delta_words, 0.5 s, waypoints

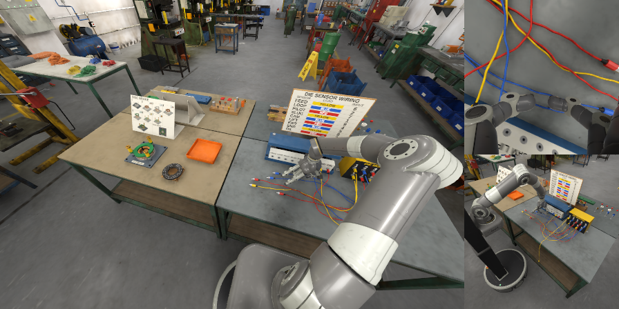R 443 801 533, 8 100 1, -99 8 -12, 18, tips 0 -22 158, 30 124 157, 0 20 160, -30 125 157. Base. Camera 889, 0 74 67, 100 0 0

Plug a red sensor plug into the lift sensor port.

R left 116 down 18 near 57 tipnear 2 ccw 34 tipleft 4 open 1t500500499i500500500m500500500r500500500 B500500500
